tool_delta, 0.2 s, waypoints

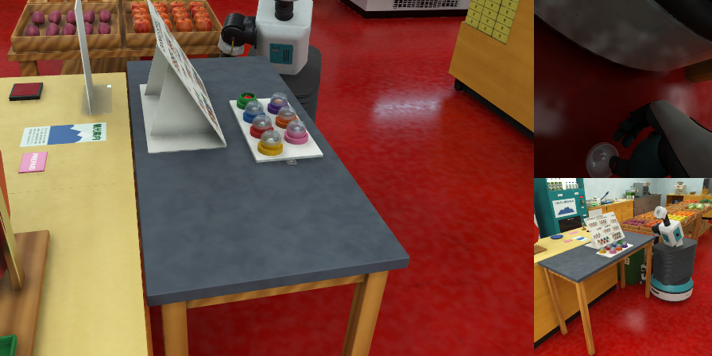R -264 1414 1906, -44 89 -8, 89 42 -19, 18, tips 15 30 124, 24 63 126, 7 63 125, -10 41 66, -21 39 60. Base. Camera 1463, 3 55 84, 100 -5 0

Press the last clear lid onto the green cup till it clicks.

R502506512500500500501t500500500i500500500m500500500r500500500l499500500 B500500500
